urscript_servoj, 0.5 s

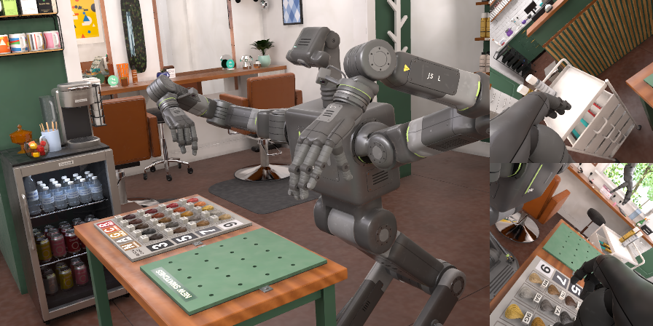R joints 101 86 -69 107 137 -94 -56, 326 -337 1060, 0 10 -99, 1 99 10, 41, tips 15 8 124, 15 85 126, 6 44 74, -10 40 66, -21 39 59. L joints 3 111 30 98 105 -76 19, 439 432 1149, 0 0 -100, -100 0 0, 96, tips 15 12 123, 21 -106 124, 4 -106 125, -13 -107 122, -28 -104 102. Torso joints 226. Base. Camera 1007 1127 1430, -50 -83 -26, -84 53 -8
servoj([1.7645, 1.4977, -1.1975, 1.8625, 2.3981, -1.6385, -0.9853]) # right
rq_move(145) # right
set_thumb([0.015, 0.008, 0.124]) # right
set_index([0.015, 0.085, 0.126]) # right
set_middle([0.006, 0.044, 0.074]) # right
set_ring([-0.010, 0.040, 0.066]) # right
set_little([-0.021, 0.039, 0.059]) # right
servoj([0.0441, 1.9441, 0.5219, 1.7149, 1.8265, -1.3203, 0.3310]) # left
rq_move(0) # left
set_thumb([0.015, 0.012, 0.123]) # left
set_index([0.021, -0.106, 0.124]) # left
set_middle([0.004, -0.106, 0.125]) # left
set_ring([-0.013, -0.107, 0.122]) # left
set_little([-0.028, -0.104, 0.102]) # left
set_torso([0.226])
set_base([0.000, 0.000, 0.0000])

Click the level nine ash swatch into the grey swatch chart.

halt
